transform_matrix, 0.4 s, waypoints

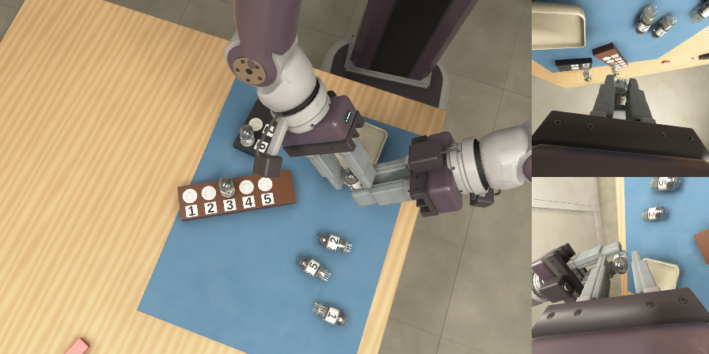R 486 -119 132, 28 62 -73, 5 -77 -63, 35. L 493 -97 114, 23 -79 -57, 94 2 35, 21. Camera 691 -184 756, -27 -7 -96, -24 97 -1
right matrix: 0.959 0.046 0.278 0.486 -0.142 -0.772 0.620 -0.119 0.243 -0.634 -0.734 0.132; gripper: 0.035
left matrix: 0.262 0.936 0.233 0.493 0.617 0.023 -0.787 -0.097 -0.742 0.350 -0.572 0.114; gripper: 0.021

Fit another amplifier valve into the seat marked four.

right matrix: 0.959 0.047 0.279 0.486 -0.143 -0.772 0.620 -0.119 0.244 -0.634 -0.734 0.132; gripper: 0.000
left gripper: 0.015
